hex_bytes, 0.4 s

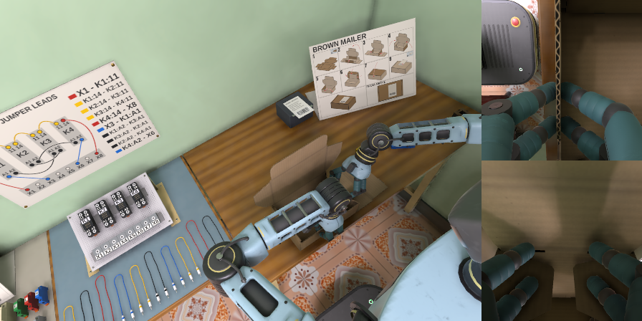R 193 857 484, -46 84 -29, 55 2 -84, 49, tips 19 -32 131, 19 33 131, -19 33 131, -19 -32 131. L 112 838 343, -2 100 3, -50 -4 86, 0, tips 19 4 131, 19 -9 130, -19 -8 130, -19 4 130. Base. Camera 888, -14 79 60, 98 18 0

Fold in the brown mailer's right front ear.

76E84886480080080091B800800800800800800800800800800800800800800800800800800FFC800800800800800800800800800800800800800800800
